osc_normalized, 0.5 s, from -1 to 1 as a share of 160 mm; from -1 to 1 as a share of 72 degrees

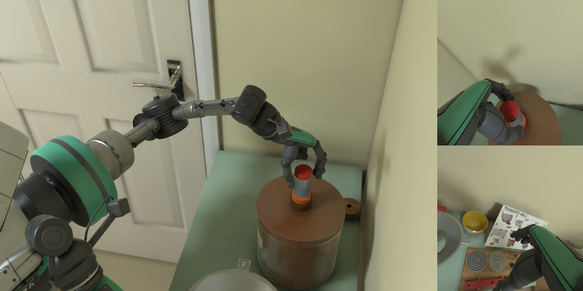R 429 38 396, 0 0 -100, 100 0 0, 96, tips 15 -12 123, 21 106 124, 4 106 125, -13 107 122, -28 104 102. L 399 549 305, 26 -17 -95, -41 -91 5, 52, tips 18 -13 124, 24 -79 125, 6 -81 125, -10 -42 59, -22 -41 54. Base. Camera 774 -119 1109, -50 54 -68, 76 64 -5

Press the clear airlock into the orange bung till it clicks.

[0.000, 0.000, 0.000, 0.000, 0.000, 0.000, -1.00, 0.000, 0.000, 0.000, 0.000, 0.000, 0.000, 0.000, 0.000, 0.000, 0.000, 0.000, 0.000, 0.000, 0.000, 0.000, 0.100, 0.029, 0.373, 0.000, 0.000, 0.000, -0.30, -0.003, 0.007, -0.001, 0.000, -0.010, -0.001, -0.001, 0.009, -0.001, 0.001, 0.001, 0.020, 0.000, 0.003, 0.018, 0.000, 0.000, 0.000]
